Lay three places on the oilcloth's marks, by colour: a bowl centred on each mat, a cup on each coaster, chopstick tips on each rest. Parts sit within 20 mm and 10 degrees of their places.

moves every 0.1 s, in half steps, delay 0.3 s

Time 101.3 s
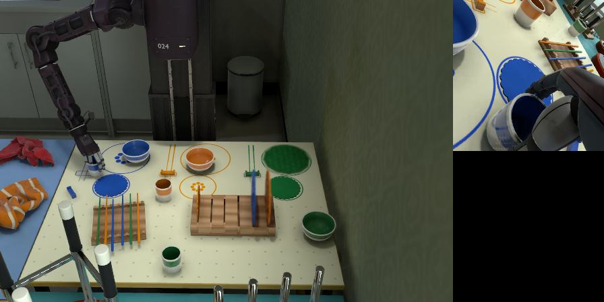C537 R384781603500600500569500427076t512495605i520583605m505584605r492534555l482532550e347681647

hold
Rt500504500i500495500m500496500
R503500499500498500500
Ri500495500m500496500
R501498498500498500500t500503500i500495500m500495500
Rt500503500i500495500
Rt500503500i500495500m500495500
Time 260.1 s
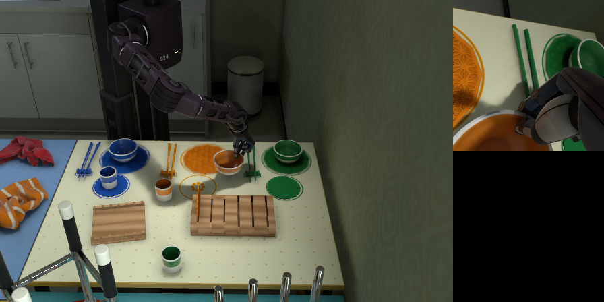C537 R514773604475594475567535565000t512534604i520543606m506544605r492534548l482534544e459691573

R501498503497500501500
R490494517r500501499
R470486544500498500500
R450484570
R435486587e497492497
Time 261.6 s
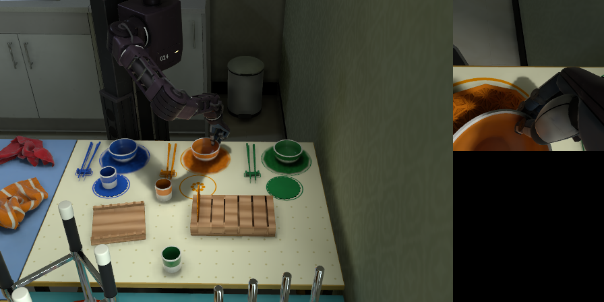C537 R492781633476594475567535566000t512534604i520543606m506544605r491535547l482535543e459700576

hold
R498502499500500500500t506534479i494483491m498484491r500501500
R498500499t502513495i498494497m499494497r500501500
Rt500499500i500501500m500501500r500499500
R500496500t500497500i500503500m500503500r500499500
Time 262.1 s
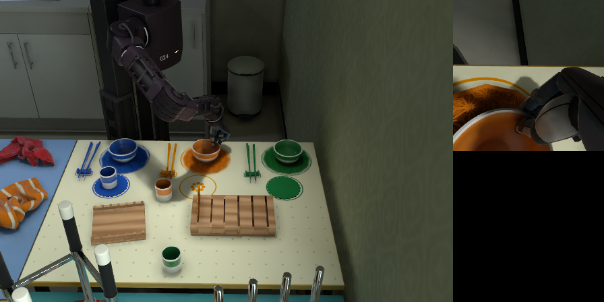C537 R493783633476594475567535566000t512534604i521543606m506544605r491535547l482535543e459702577

R500482500t500496500i500505500m500505500
R499464497501502498500t501489500i500514500m500513500r500500503l500499503
R498440484500506496500t501491500i499511500m500510500r500499503
R495420467498510490500t500494500m500505500r500499505l501498505
R491410446496516485500t500499500l500500503
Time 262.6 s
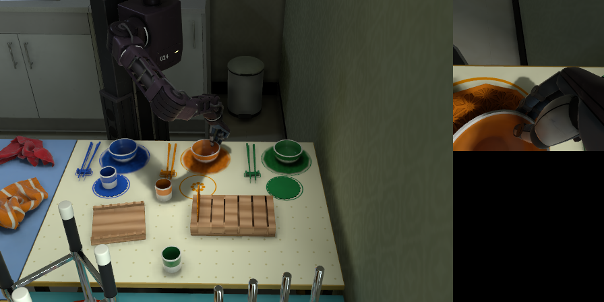C537 R492780633476594475567534566007t512529605i521548606m506549605r492535547l482535543e459701576

R487410424494524480500l500500502
R485428404493528477500r500500502l500500501e402446450
R482450392490528478500l500500501
R483472381490530478500r500500502l500500501
R483490375487530479500r500500502l500500501
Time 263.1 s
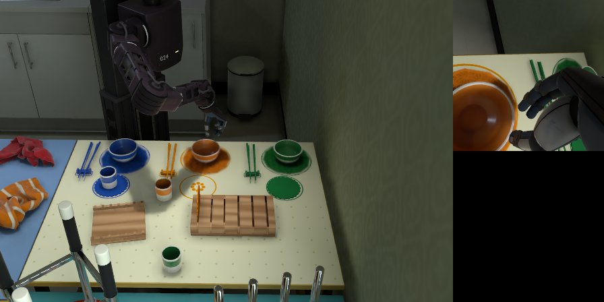C537 R491759619485596475580526554022t513522605i520557606m506557605r492534553l482534548e447689566

R481498369486530478500
R481500369483532479500
R483504375482532481500l501499501e422498503
R484506382483530484500
R487510396484526486500
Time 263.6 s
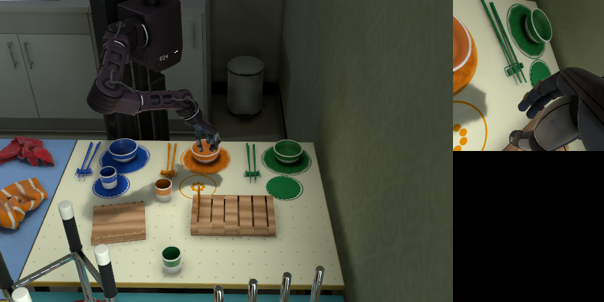C537 R486754585497594467595513528022t513522605i520557606m506557605r492534555l482534549e417683559

R489512412485522489500
R493510438489516491500
R495506463492512494500
R498502484
hold
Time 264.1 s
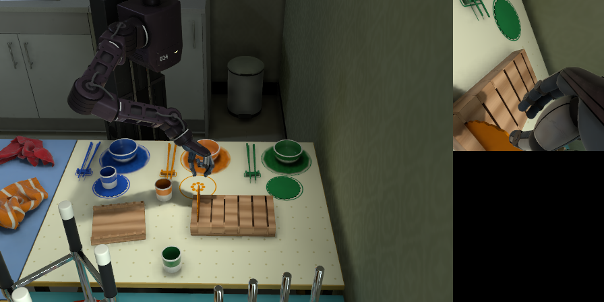C537 R482756557499589455600502503022t513522605i520557606m506557605r492534556l482533550e402685560

hold
R501500503
R502502501
R500512496500502500500
R500524491500504500500
R499530487500504500500
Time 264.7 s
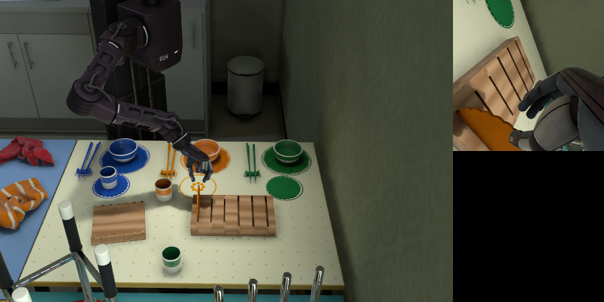C537 R482757553499588453600500499022t513522605i520557606m506557605r492534556l482533550e401686561

R501530487
R500522491500502500500
R501514494
hold
hold
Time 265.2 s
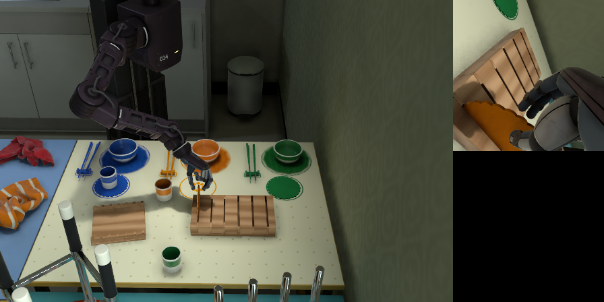C537 R482764550498588453600500497022t513522605i520557606m506557605r492534556l482533550e403689561

hold
Rt500506500i500494500m500495500
R499498502498498499500
Rt500506500i500494500m500495500
R499500502500498500500t500505500i500494500m500495500
Rt500505500i500494500m500495500
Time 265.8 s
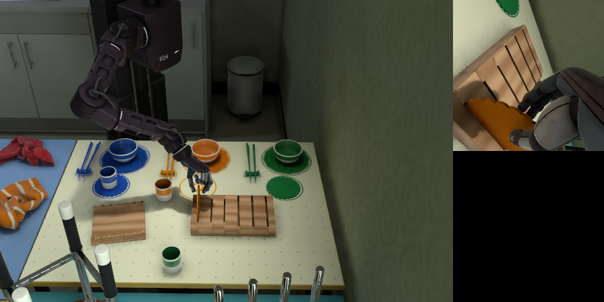C537 R482765549498588453600500496017t513525605i520554606m506554605r492534556l482533550e403690561

R501498503500498500500t500505500i500493500m500494500
R501498503t500506500i500494500m500494500
Rt500504500i500497499m500498500
Rt502518492i497490495m499493495r500500499l500500499
Rt505533480i495483491m498486490r500500497l500500498
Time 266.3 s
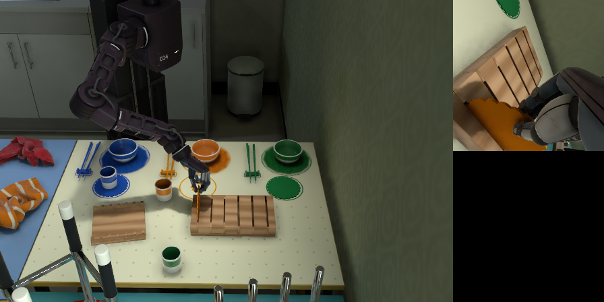C537 R481765549499588453600500498001t513532605i520546606m506546606r492534556l482533550e403690561

Rt507541469i494477487m498480486
R501496503t507539471i494478487m498481487l501500498
R501482503t507539472i494477487m498480487r500500498l501500498
R501464503r500500498
R499454502r500500498l500500498
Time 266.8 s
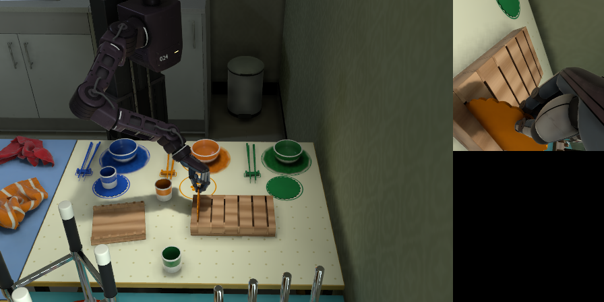C537 R481765549499588453600500498000t513535604i520544606m505545604r492534553l482533548e403690561

R499450502e490468498
R501460503r500500498l500500498e492476499
R501474503e494484499
R499488502r500500498l500501498e496492500
Re497500501
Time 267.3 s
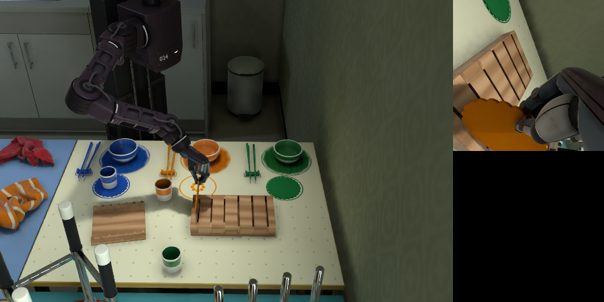C537 R482755549499588453600500498000t513535604i520544606m505544605r492533551l483533546e400685561

hold
Rr500501499l500501499
hold
hold
R504498526510500513500
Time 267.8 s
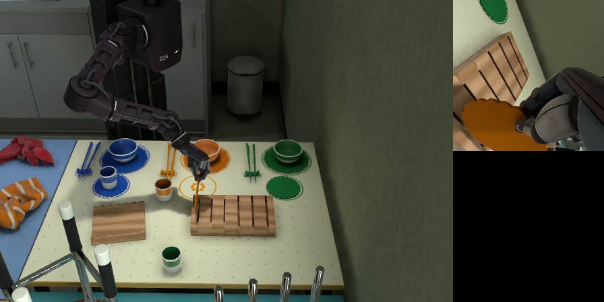C537 R481753549499588453600500498000t513535604i520544606m505544605r492534548l482534543e400683561

R505498553520502529500r499501499l500501500
R506504575530504542500
R507512584534506548500
R505522588534510552500e598484495
R505530588534512552500e606494503
R505538579532514547500
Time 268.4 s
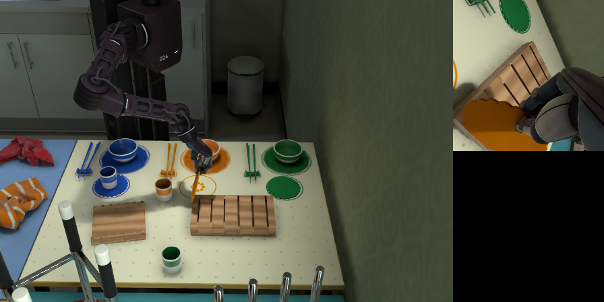C537 R482754561479592468598522498000t513535604i520544606m505544605r491535547l482535543e408680559

R504548565526516540500
R505558548518512530500
R507564529510508517500
R513566515505504509500
R522564505
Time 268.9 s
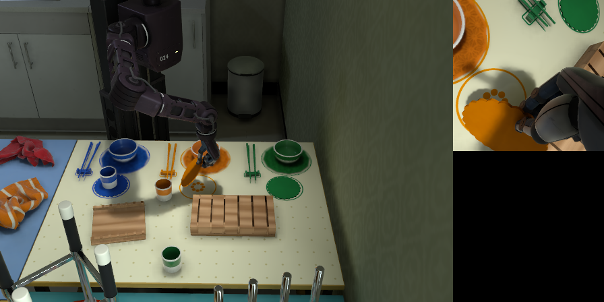C537 R482764581440580497580560499000t513535604i520544606m505544605r491535547l482535543e432681560

R528560501
R530556502
R522548501e529528519
R514538502
R508526501t508538473i493475486m498478485r500501500
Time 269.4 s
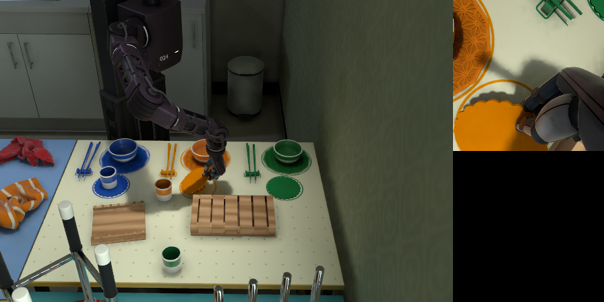C537 R487780584435576501576565499000t512536604i520544606m505545605r491535547l482535543e443693565

R504516500
Ri492472484
hold
hold
R500502500501500494500t503522489i496485494m499488493
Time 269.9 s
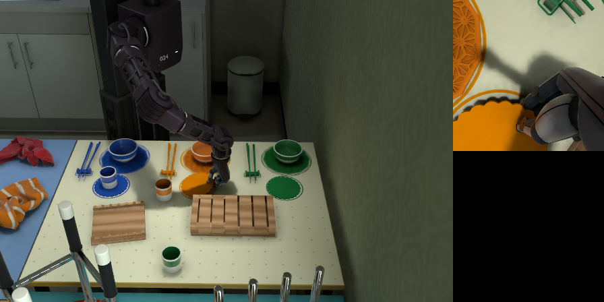C537 R490787584434575501575566498000t512535604i521547606m505545606r491536547l482535543e449699569

R500502500500500489500t500501500i500500501m500499500
R499502502501498483500t500498500i500502500m500502500
R499500502501498478500t500497500i499502499m499504499
R497496501500500476500t500492500i498506498m499509499r500500501l500500501
R497496501499500473500t501486499i499513497m499515498r500499504l500498504
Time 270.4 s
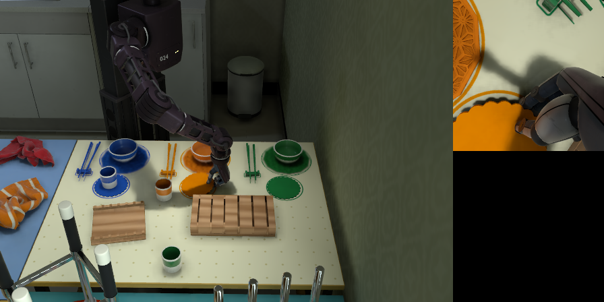C537 R490788584437577500577563498003t512533604i522552608m507546607r491536547l482535543e448699569

R497496503500500471500t501486500i499511497m498512499r500499503l500499503
R499496502500500476500t500493500i499504499m499505499r500499505l501498504
R508498501500500500500t500499500i500499500m500499500r500499504l500500502
R517498501501500522500i500498501r500499504
R525486502501500512500r500500502l500500501
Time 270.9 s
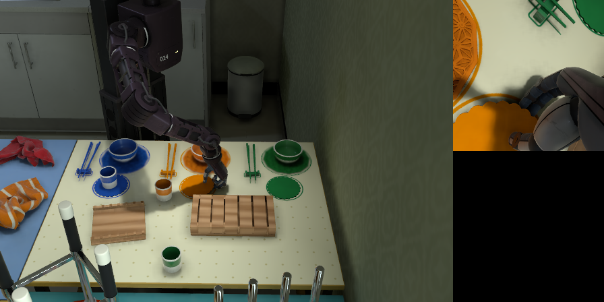C537 R490788584456590500590544499031t513518604i520562604m505562605r491535550l481534546e439698565

R525472502500500485500
R509454500500500476500i500499500r500500501e467472481
R497446497499500478500l500500501e463466479
R496462498e475476487
Re489494495
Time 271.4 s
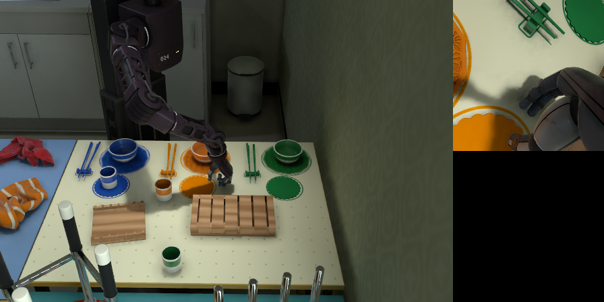C537 R495784583456590500590544499029t513519604i520560605m505560605r492534555l482533548e441697566

Rl501500501
hold
hold
Rl500499500
R484486497500500496500t500488500i500513500m500513500
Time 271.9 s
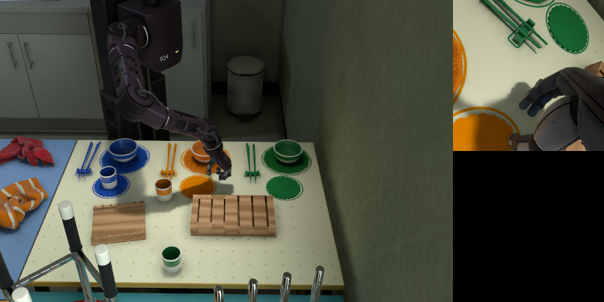C537 R494778583463593500593537499028t513518604i520560605m505560605r492534556l482533550e436692563

R453466488501500487500t500476500i500524500m500524500
R420456478501500478500
R392460472501500474500
R379470471500500471500t500496500
R378480470500500471500
R389488473500500476500
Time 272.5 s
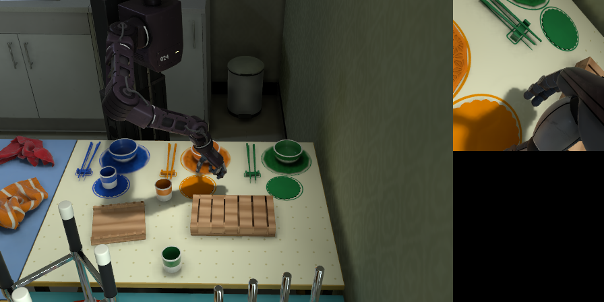C537 R486773580471596500596529499069t512499605i520581606m505580605r492534556l482533550e422689560

R405494478500500480500
R427500481500500485500
R451502487500500489500
R475504493501500494500
R492502499
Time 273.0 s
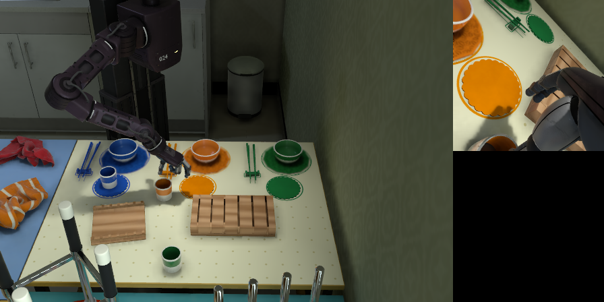C537 R457768572495600500600505499076t512495605i520583605m505583605r492534556l482533550e382684567

hold
hold
hold
hold
R502502501
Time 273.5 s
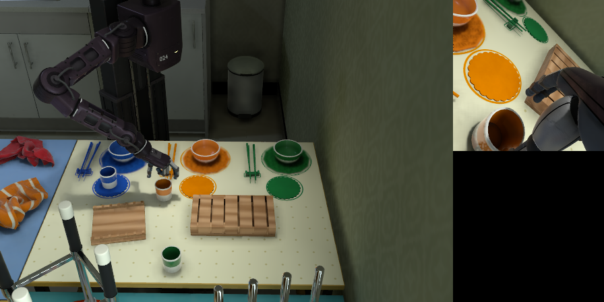C537 R450768570500600500600500499076t512495605i520583605m505583605r492534556l482533550e375682571

hold
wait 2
R503516503500502500500
R503532503
R503542503499502502500
R504542502
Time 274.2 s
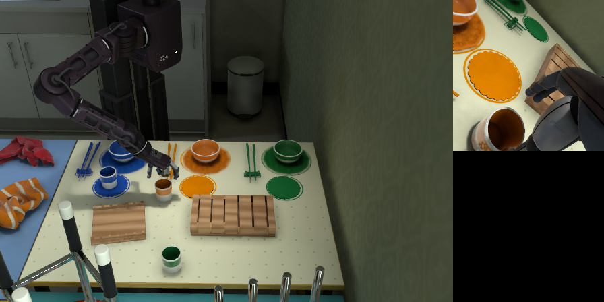C537 R450769570500600500600500499076t512495605i520583605m505583605r492534556l482533550e375682571

R501540503500502500500
R501534503
R501524503500502500500
R501514503
hold
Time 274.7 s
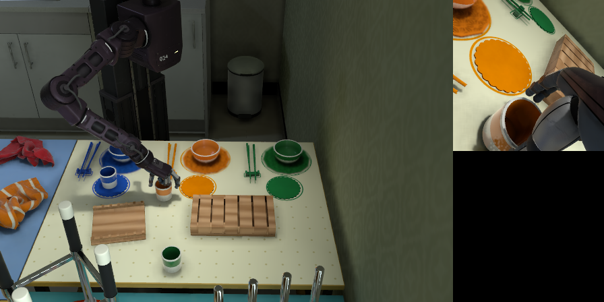C537 R450779570500600500600500497076t512495605i520583605m505583605r492534556l482533550e380687568

hold
R502500501
hold
Rt500505500i500495500m500494500
hold
R499498502500498500500t500504500i500495500m500495500
R499498502500496500500t500504500i500495500m500495500
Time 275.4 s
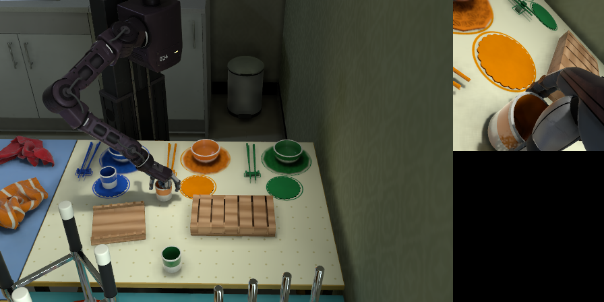C537 R450782570500600500600500496075t512495605i520583605m505583605r492534556l482533550e381690568

R502500501t500504500i500495500m500495500
R502500501500498500500t500504500i500495500m500495500
Rt500504500i500495500m500495500
Rt500504500i500495500m500495500
R501500503t500504500i500495500m500495500
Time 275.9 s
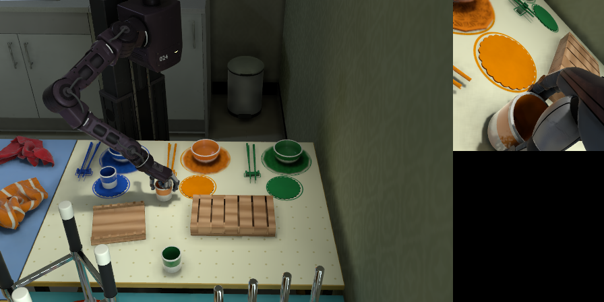C537 R450782570500600500600500498058t513503605i520574605m505574605r492534556l482533550e382690568

Rt500499500i500495500m500500501
R501498503t500508500i500497500m500497500r500500499
R501484503t501519498i499494499m500493498r500500497l501501498
R501470503t502527496i499490499m500489497
R502460501t502524497i499489499l501500498
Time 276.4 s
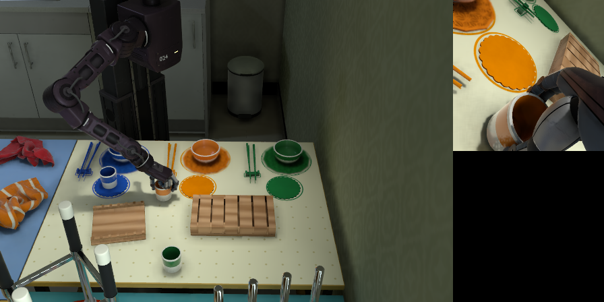C537 R450782570500600500600500499052t513504605i520568605m505570606r492534556l482533550e382690568

R501460503t501525496i499485498m500486497r500500498l500500498
R501470503r500500498l500500498
R501480503i498486498r500500498l500500498
R501490503
Rt502525496r500500498l500501498
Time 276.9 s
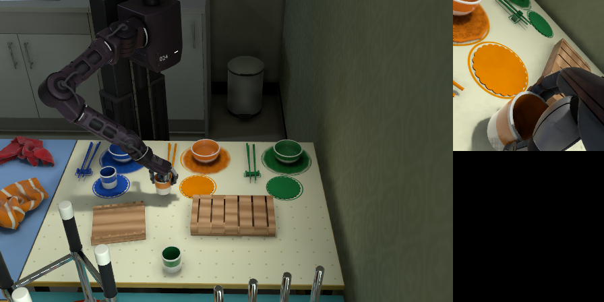C537 R450774570500600500600500499048t513508605i521569605m505569605r492534552l482533547e379685569

hold
hold
R528490515r500501498l500501499
R560484528
R583484539
R594492544e576526472
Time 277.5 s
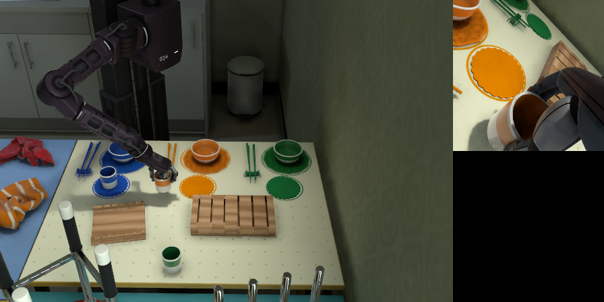C537 R450772570500600500600500499048t512508605i520568605m505569605r492534549l482534544e378684569

R590506544e583532475
R577522538r500501499l500500499
R555536529
R536542518
R516538509
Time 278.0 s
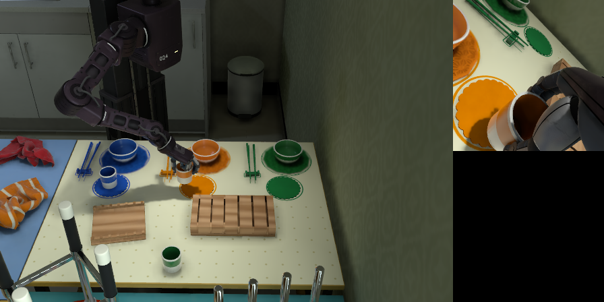C537 R470770580500600500600500499048t512507605i520568605m505569605r492535548l482535543e394690563

R505530504
R501520503
R499510502
hold
hold
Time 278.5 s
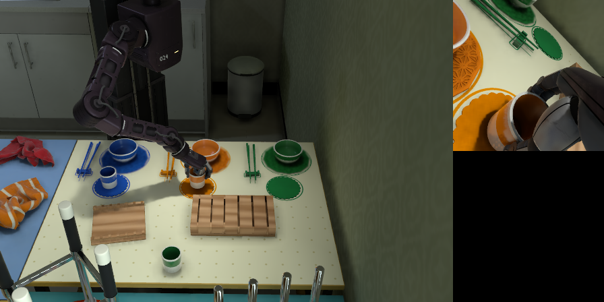C537 R479780584500600500600500499048t512507605i520568605m505569605r492535547l482535542e404699563

hold
hold
hold
R500498500
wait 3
Rt501513499i499493499m500493499
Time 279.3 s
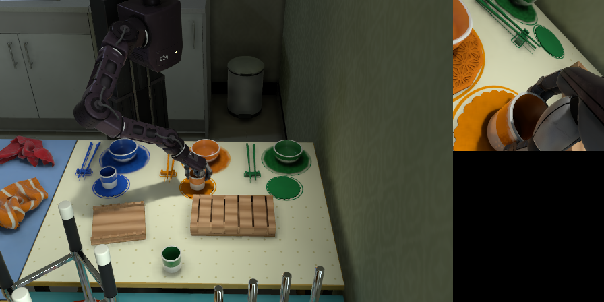C537 R479781583500600500600500499048t512507605i520568605m505569605r492535547l482535542e404699563

R501496503t501500500i500499500m500499500
Rt500498500i500502500m500502500
R499494502t500497500i500504500m500504500
R499482502t500491500i500512500m500512500r500500501l500500501
R501466498500502500500t500488500i500514500m500514500r500499505l501498504
R501454487500512500500t500492500i500509500m500510500r500499504l500499503
R500450471500524500500t500498500m500504500l500499505
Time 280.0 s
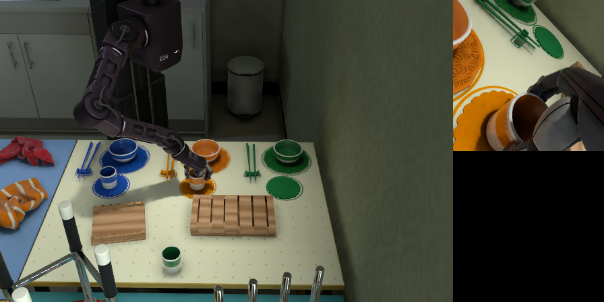C537 R479780583500600500600500499054t513504605i520571605m505571605r492535547l482535542e404699563

R499456447500542500500r500500502
R501466424500556500500t500501500l501499503e485484500
R499478408499560502500r500500502
R497486392497560501500
R492492380498552499500r500500502l500500501
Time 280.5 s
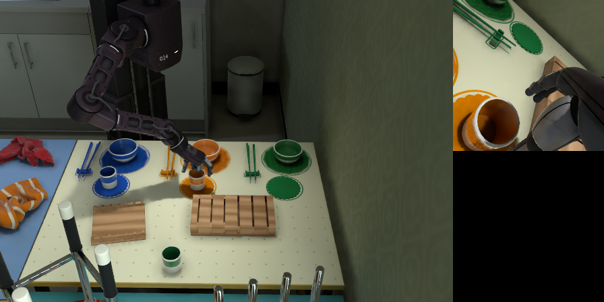C537 R478770577500600500598500481077t513494605i520584605m505584606r492534552l482533548e399694563

R488494374498542499500
R485494371498536499500
R481496369499532502500r500500501
R476496371499528502500e520492494
R472496374498526499500e525490493
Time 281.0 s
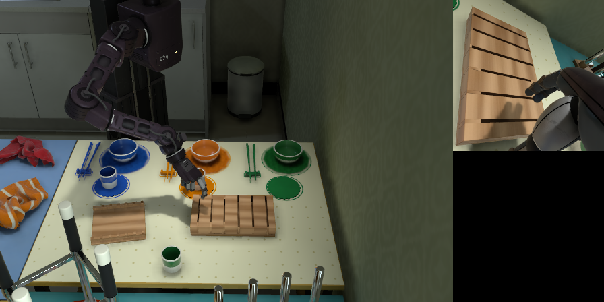C537 R477766548500600500578500437076t513495605i520583605m505584606r492534554l482533550e398691562

R470500380498524499500
R469504388497520501500
R471508402497516501500
R473508418498514499500
R479508443498510499500
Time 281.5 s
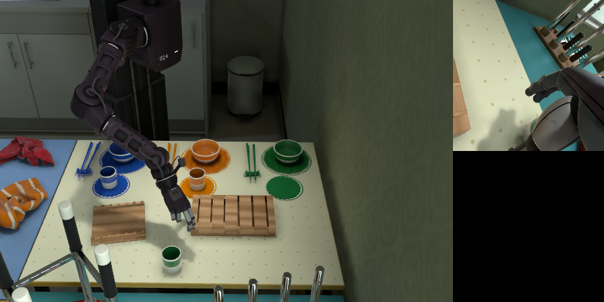C537 R470766514500600501559501419076t513495605i520583605m505584606r492534555l482533550e404690561

R486506463497506501500
R494502484
hold
hold
hold
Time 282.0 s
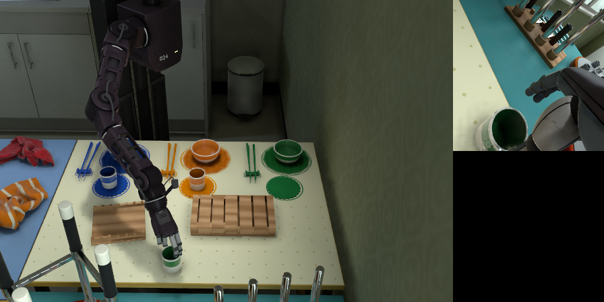C537 R463768494500600500549500413076t513495605i520583606m505584606r492534555l482533550e413694561

hold
hold
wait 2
R500514504500502500500
R500530504
R502540505500502500500
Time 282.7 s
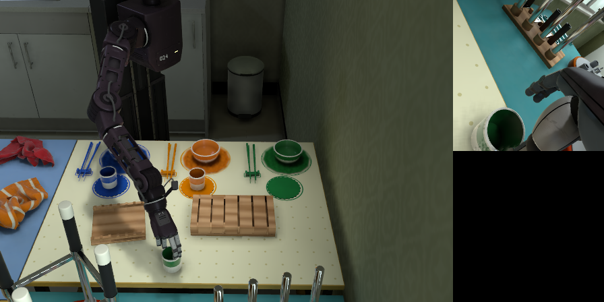C537 R463768493500600500549500413076t513495605i520583606m505584606r492534555l482533550e414694561

R500542504500502500500
R500540504500502500500
R498532504
R499522502500502500500
R499514502
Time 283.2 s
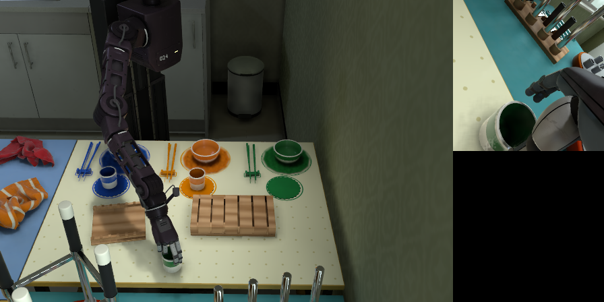C537 R464776494500600500548500412076t513495605i520583605m505584606r492534555l482533550e418700562

hold
hold
hold
hold
hold
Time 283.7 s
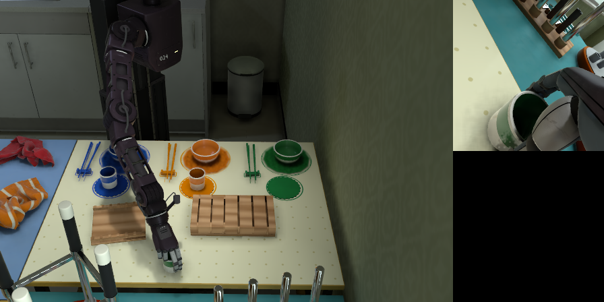C537 R463782494500600501547501412076t513495605i520583606m505584606r492534555l482533550e423705565

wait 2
Rt500505500i500496500m500496500
R500496504498498499500
R500496504498496499500t500504500i500496500m500496500
Rt500504500i500496500m500495500
Rt500504500i500496500
Rt500504500i500496500m500495500
Rt500504500i500496500m500495500
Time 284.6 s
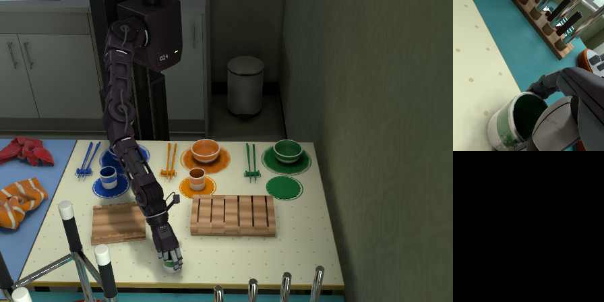C537 R463782494500600500548500412067t513500605i520579606m505580606r492534555l482533550e423705565

Rt500504500i500496500m500495500
Rt500504500i500496500m500495500
R499494502t500504500i500496500m500495500
R501482503t500499500i500496500m500499500
R501468503i499500500
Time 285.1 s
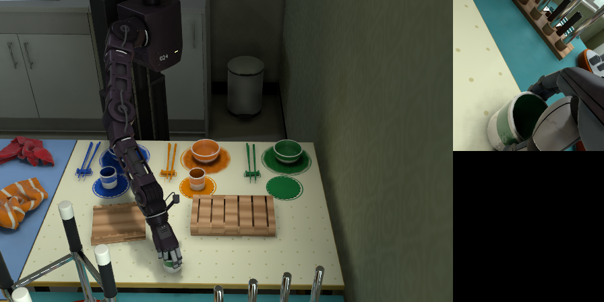C537 R463782494500600500548500413053t513506605i520572606m505572606r492534555l482533550e423705565

R498458504t500510500i499497500m500496499r500500499l500500499
R498458505t501521498i499493499m500491498r500500497l500500498e474460484
R500464504t501526496i499489499m500487497l501500498e483470488
R500476504l501500498e487482494
R500486504t501525496i499487499m500486497r499500498l501500498
